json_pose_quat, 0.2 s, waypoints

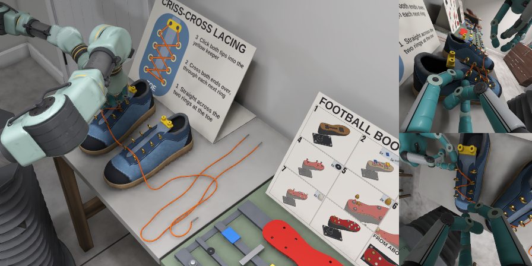R 479 59 166, -11 33 -94, 28 -90 -34, 18, tips 0 24 114, 11 6 146, -12 7 147. L 500 175 102, 42 -87 -24, -48 -44 75, 21, tips 0 -28 102, 12 -7 146, -12 -8 147. Base. Camera 461 -954 1000, 18 69 -70, 97 -26 0
{"right": {"position": [0.479, 0.059, 0.166], "rotation": [0.172, -0.973, -0.150, 0.028], "gripper": 0.018, "thumb": [0.000, 0.024, 0.114], "index": [0.011, 0.006, 0.146], "middle": [-0.012, 0.007, 0.147]}, "left": {"position": [0.500, 0.175, 0.102], "rotation": [0.520, 0.783, -0.091, 0.329], "gripper": 0.021, "thumb": [0.000, -0.028, 0.102], "index": [0.012, -0.007, 0.146], "middle": [-0.012, -0.008, 0.147]}, "base": [0.000, 0.000, 0.000]}

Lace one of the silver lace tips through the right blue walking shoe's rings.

{"right": {"position": [0.478, 0.059, 0.167], "rotation": [0.173, -0.973, -0.148, 0.027], "index": [0.011, 0.007, 0.146], "middle": [-0.012, 0.007, 0.146]}, "left": {"position": [0.499, 0.176, 0.102], "rotation": [0.531, 0.794, 0.008, 0.295], "gripper": 0.024, "thumb": [0.000, -0.028, 0.100], "middle": [-0.015, -0.009, 0.149]}, "base": [0.000, 0.001, 0.000]}
